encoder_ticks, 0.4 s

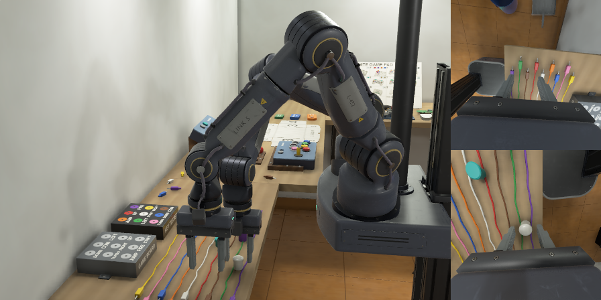R joints -41 79 16 74 -40 51 -12, 366 217 35, 0 0 -100, -100 1 0, 46. L joints 35 27 8 105 -32 42 -96, 399 410 117, 0 -1 -100, 100 0 0, 50. Torso joints 569. Base. Camera 173 1344 640, 18 -94 -28, -98 -19 -2
1586,2945,2233,2888,1598,2631,1912,46,2448,2359,2135,3242,1688,2531,958,50,569,0,0,2048

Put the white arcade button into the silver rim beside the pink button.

1588,2947,2232,2889,1597,2626,1912,6,2448,2359,2135,3242,1688,2531,958,50,569,0,0,2048
